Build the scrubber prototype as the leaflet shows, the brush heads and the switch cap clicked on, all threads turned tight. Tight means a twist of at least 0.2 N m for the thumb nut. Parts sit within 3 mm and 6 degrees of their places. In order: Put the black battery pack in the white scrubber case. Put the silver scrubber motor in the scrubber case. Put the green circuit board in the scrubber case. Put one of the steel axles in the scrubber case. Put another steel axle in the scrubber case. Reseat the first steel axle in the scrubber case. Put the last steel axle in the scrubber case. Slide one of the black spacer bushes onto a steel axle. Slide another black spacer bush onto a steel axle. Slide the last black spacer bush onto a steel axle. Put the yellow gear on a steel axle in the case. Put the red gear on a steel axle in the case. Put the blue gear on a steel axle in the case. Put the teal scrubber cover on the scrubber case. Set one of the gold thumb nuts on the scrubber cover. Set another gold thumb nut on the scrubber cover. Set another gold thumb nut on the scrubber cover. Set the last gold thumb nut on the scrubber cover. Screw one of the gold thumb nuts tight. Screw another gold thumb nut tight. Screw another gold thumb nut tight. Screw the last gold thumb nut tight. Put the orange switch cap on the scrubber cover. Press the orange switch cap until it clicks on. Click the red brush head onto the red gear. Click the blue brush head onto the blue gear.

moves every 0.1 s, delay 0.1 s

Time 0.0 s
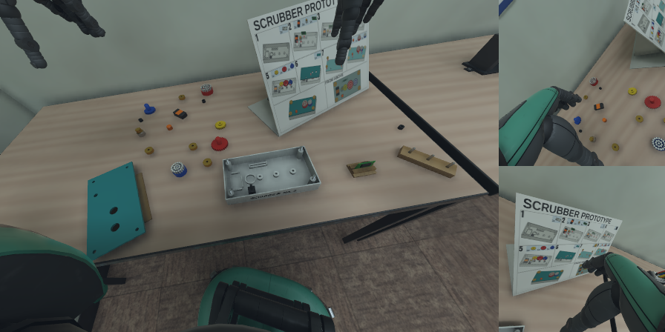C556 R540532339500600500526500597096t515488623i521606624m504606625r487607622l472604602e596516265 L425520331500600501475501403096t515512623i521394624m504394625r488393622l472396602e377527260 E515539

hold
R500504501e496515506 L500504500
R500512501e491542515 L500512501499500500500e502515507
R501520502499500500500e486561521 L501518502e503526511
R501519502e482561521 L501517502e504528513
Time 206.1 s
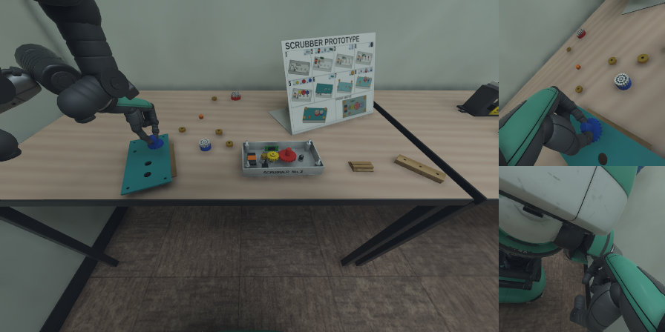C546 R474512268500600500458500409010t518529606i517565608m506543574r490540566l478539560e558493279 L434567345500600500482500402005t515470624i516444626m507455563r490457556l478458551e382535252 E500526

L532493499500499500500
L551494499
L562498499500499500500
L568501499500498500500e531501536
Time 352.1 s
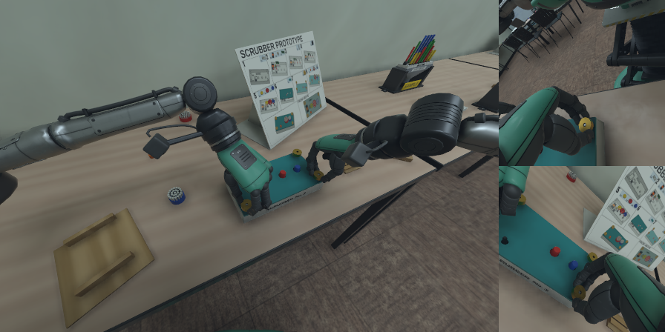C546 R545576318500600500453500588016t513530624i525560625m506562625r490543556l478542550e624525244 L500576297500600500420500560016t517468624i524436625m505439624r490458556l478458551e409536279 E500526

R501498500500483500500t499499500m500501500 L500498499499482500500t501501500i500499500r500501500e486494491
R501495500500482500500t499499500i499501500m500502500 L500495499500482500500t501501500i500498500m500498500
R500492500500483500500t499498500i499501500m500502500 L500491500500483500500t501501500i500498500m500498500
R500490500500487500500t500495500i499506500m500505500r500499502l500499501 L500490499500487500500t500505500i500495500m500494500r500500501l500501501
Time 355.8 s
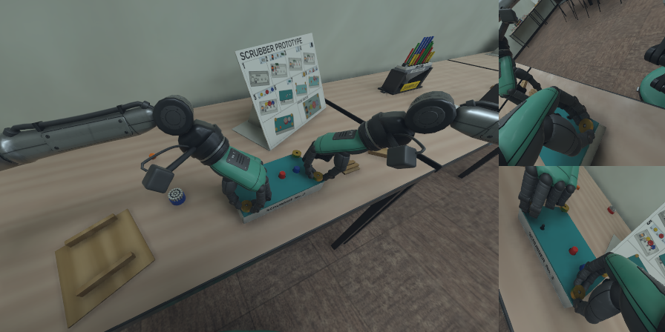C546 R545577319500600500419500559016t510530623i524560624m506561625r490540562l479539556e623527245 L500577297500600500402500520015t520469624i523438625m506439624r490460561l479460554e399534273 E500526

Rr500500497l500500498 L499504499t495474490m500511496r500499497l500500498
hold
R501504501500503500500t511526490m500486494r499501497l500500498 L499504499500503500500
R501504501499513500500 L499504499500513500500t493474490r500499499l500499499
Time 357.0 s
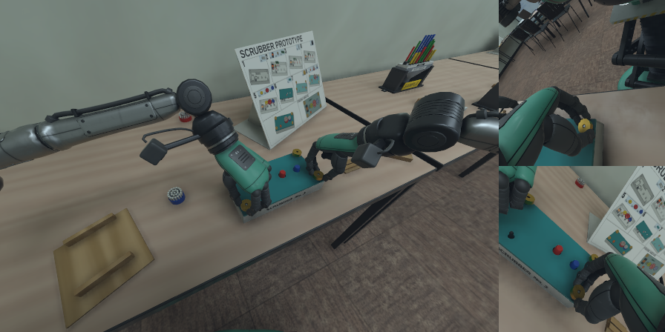C546 R545576319499600501447499585014t510531623i525561625m505559624r490543556l478542551e624525243 L500576297500600500417500555015t520469624i525439626m506439625r490457556l478458551e407535278 E500526

L500503501t489475490m500511495
R499503500499499500500t511517495i497491497m500493497 L500503501500499500500t494483495i498508497m500508497
R499502499499493500500t502504499i499498499m500498499 L500502501500494500500t498496499i500502499m500502499
R499501499500488500500t500499500i500501500m499500500 L500501501500488501500t500501500i500499500m501500500
R499500499500484500500t500499500i500501500m500501500 L500500501499484501500t500501500i500498500m500499500
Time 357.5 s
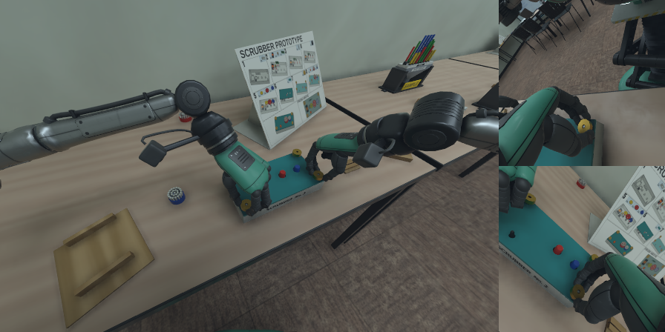C546 R545576319499600500444500583016t511530623i525562625m505560625r490543556l478542551e624525243 L500576297500600500415500552016t519470624i525439625m505439625r490457556l478458551e406535277 E500526

R499497499500482500500t500499500i500501500m500502500 L500497501500482500500t500502500i499498500m500499500
R499493499500481500500t500498500i500502500m500502500 L500494500500482500500t500502500i500498500m500498500
R500490500500484500500t501494500i500507500m500508499r500499502l500499501 L500491500500484500500t499507500i500492500m500492499r500501502l500501501
R500490500500488500500t503489500i500511500m501513499r500496504l501497503 L500490500500488500500t497511500i499488499m500487499r500503503l501502505
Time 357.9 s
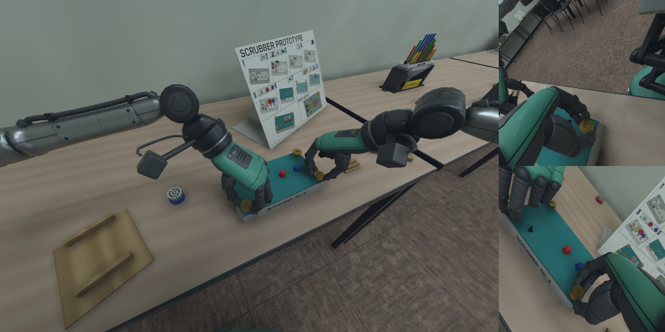C547 R545575318500600500425500566021t510528623i525564625m505562625r490543556l478542551e624525243 L500575297500600500405500530021t520472624i525436626m505436626r490457556l478458551e402533274 E500526

R500492500500492500500t503492500i499509500m501511500r500499505l500499504 L500491500500492500500t497508501i499491500m501490500r500502506l500501504
Rt503496501m501506501r500499503l500499503 L500495499500496500500t497504500m501496500r500501504l501502504
Rr500501504l500501504 Ll501501504
Lt499500500r500500502l501500504
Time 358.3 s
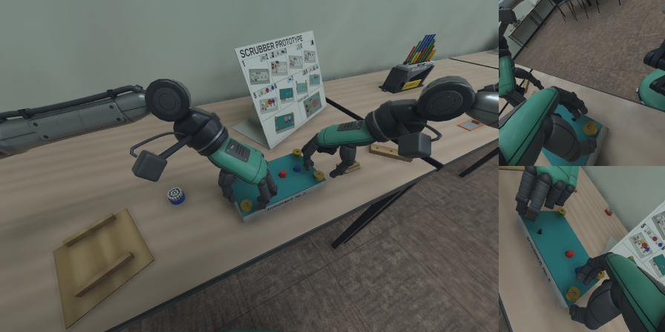C546 R545571318500600500417500556042t514518624i524575625m506575625r490541560l478540555e624525244 L500571297500600500402500517042t516482624i524425626m506424625r490460561l478460555e400531273 E500526

R500499500r500501503 Lr500500502
R499498502500498500500t501505500i500497500m500496500r500499503l501499503 L499498501500498500500t499496500i500505500m500503500r500500504l500500502e498495498
R498494508500493500500t500511500i500491500m500490500 L497493504500492500500t499490500i500510500m500509500
R495491516500487500500t500512500i500489500m500488500 L496490507500485500500t500488500i500512500m500512500
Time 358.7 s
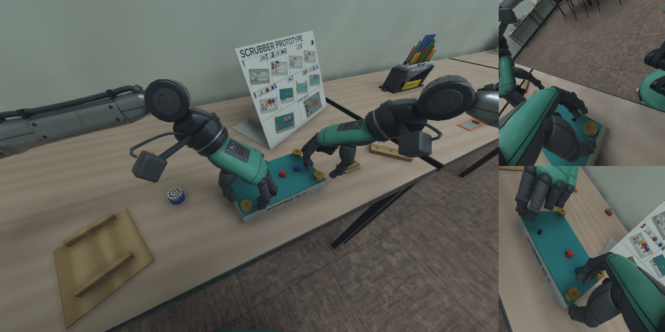C546 R545571319500600500417500556040t515520625i524574625m506574625r490541564l478540558e623525245 L500571297500600500401500516040t515481624i524426626m506425625r490460564l479461559e399531272 E500526

R491495527499480500500t500504499i500499500m500498499 L493494510500476500500t500491500i499506500m500506500
R489500534500475500500t501500500i500500501m500499500e474498541 L492499513500470500500t500497500i499504500m500505500
R489502533500475501500t500502500i500496500m500497500 L491501514500467500500i500503500m500501500
R492501526501480500500t501509498i499494499m500494499r500500499l500500499 L491501514500467500500t501492497i499506498m500505498r500500499l500500498
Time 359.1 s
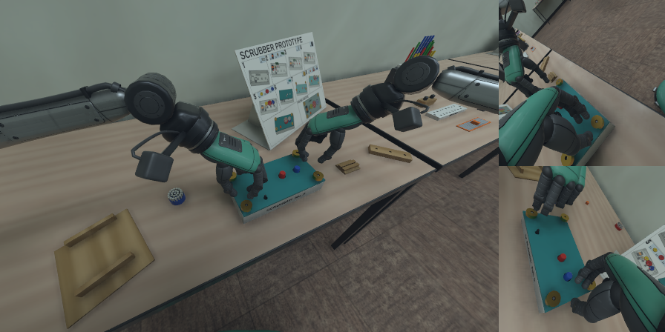C546 R542570329500600499405500532024t515528624i524568625m506567625r490540566l479539560e616524257 L497569301500600500401500485019t515470624i523436626m506436625r490460566l479461560e395528269 E500526

R495501518501486500500t499500500i500498500m500499500r499500500 L491500514500467500500t500499500i500500499m500501500r500500501l501500500e495491494
R497501512501491500500t500502500i500498500m500499500 L491501514500467501500i500498500r500500501e497490497
R498500507500495500500t501510497i499494498m500495498r500500499l500500498 L491501514500467501500l500500501
R499500504500497500500t500499500i500499500m501500500r500500501l500500501 L492501513500468500500
